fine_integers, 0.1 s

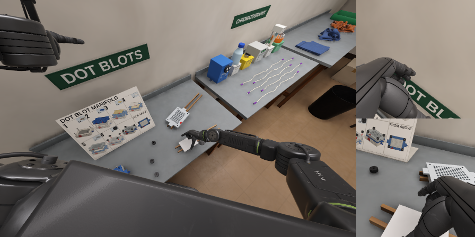R 415 28 56, -38 37 -85, 71 71 0, 61, tips 13 -11 103, 12 89 104, 5 36 62, -8 34 56, -18 33 50. L 425 432 579, 89 9 -45, 12 -99 4, 81, tips 13 10 103, 18 -89 104, 3 -90 105, -11 -90 102, -24 -88 86. Base. Camera 122 17 747, 54 12 -83, 22 -98 0
41500,2815,5553,-9976,-24129,-2859,6102,1269,-1103,10291,1228,8883,10382,531,3635,6227,-819,3391,5573,-1760,3277,5000,42483,43190,57888,-26400,-1983,-16339,8060,1265,1031,10331,1775,-8901,10426,333,-8950,10525,-1056,-9012,10209,-2365,-8790,8573,0,0,0

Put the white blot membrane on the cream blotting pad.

41468,2469,5235,-9820,-24183,-2842,6101,1271,-1112,10288,1230,8885,10399,533,3644,6182,-822,3398,5539,-1783,3321,4964,42439,43176,57908,-26395,-1984,-16339,8060,1264,1028,10332,1775,-8898,10428,333,-8947,10526,-1057,-9014,10208,-2364,-8788,8574,7,-8,-2
